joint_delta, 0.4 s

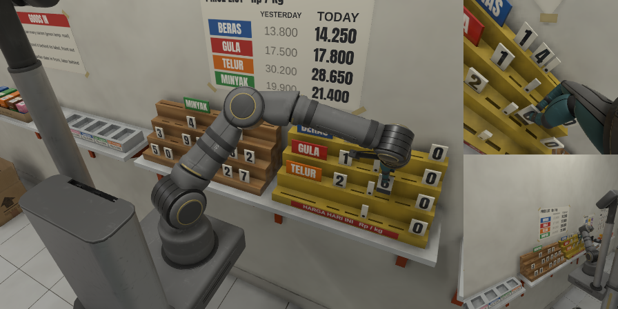R joints 23 43 -56 81 79 70 -91, 410 -399 1006, 7 0 -100, 99 -7 7, 0, tips 14 28 105, 14 43 105, 5 36 60. Torso joints 542. Base. Camera -345 -439 1585, 68 46 -57, 51 -86 -9

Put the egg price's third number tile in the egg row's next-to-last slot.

R508521505472487512505501t501503500i500501499m500500501 B500500500
